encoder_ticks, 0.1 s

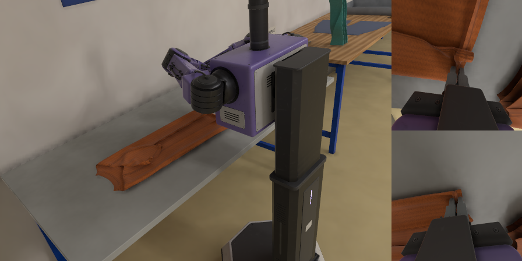R joints 87 29 69 77 -65 -80 71, 564 -150 820, 0 0 -100, 0 -100 0, 7. L joints 100 -18 56 83 -56 -65 110, 356 -149 820, 0 -1 -100, 0 -100 1, 8. Torso joints 764. Base. Camera -564 836 1557, 67 -55 -50, -69 -71 -13
3039,2374,2832,2926,1308,1140,2861,7,3185,1848,2689,2989,1411,1312,3301,8,764,0,0,2048

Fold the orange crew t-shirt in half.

3056,2376,2842,2942,1327,1131,2871,6,3192,1891,2723,3031,1399,1275,3323,6,764,0,0,2048
